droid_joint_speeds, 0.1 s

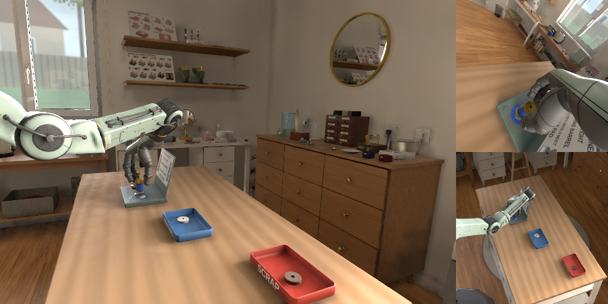R joints -50 48 56 38 -105 -86, 399 563 84, 0 0 -100, -83 56 0, 50, tips 19 22 149, 31 90 150, 8 91 150, -13 48 80. Torso joints 591. Base. Camera 698 -331 345, 0 98 -18, 100 0 2

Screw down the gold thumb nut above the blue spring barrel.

[0.00, -0.01, 0.02, 0.00, -0.01, 0.01, 0.68, 0.000, 0.041, 0.000, 0.000, -0.040, 0.000, 0.000, -0.041, 0.000, 0.000, 0.000, 0.000, 0.000, 0.000, 0.000, 0.00]
